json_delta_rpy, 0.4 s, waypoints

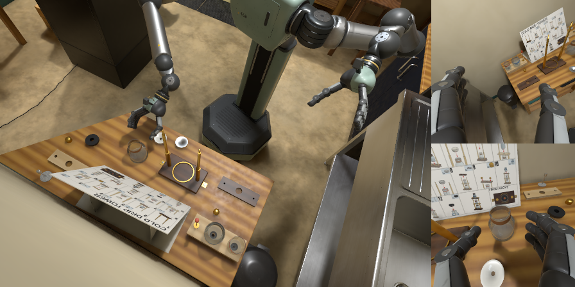R 742 -19 126, 86 20 -47, 22 -98 0, 80, tips 0 -49 145, 23 48 147, 0 48 147, -23 48 147. L 369 497 470, 87 11 -48, -10 -91 -39, 126, tips 0 76 145, 23 -74 147, 0 -74 147, -23 -74 147. Base. Camera 949 507 1039, -38 -27 -89, -71 70 9

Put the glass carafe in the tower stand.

{"right": {"position": {"x": 53.2, "y": 19.0, "z": -29.5}, "rotation": {"roll": -0.1, "pitch": 0.0, "yaw": -0.5}, "grip": 0.64, "thumb": {"thumb_x": 0.0, "thumb_y": -0.1, "thumb_z": -0.1}, "index": {"index_x": 0.0, "index_y": 0.1, "index_z": -0.1}, "middle": {"middle_x": 0.0, "middle_y": 0.1, "middle_z": -0.1}, "ring": {"ring_x": 0.0, "ring_y": 0.1, "ring_z": -0.1}}, "left": {"position": {"x": 0.1, "y": 0.3, "z": -0.1}, "rotation": {"roll": 0.1, "pitch": -0.1, "yaw": 0.0}}}
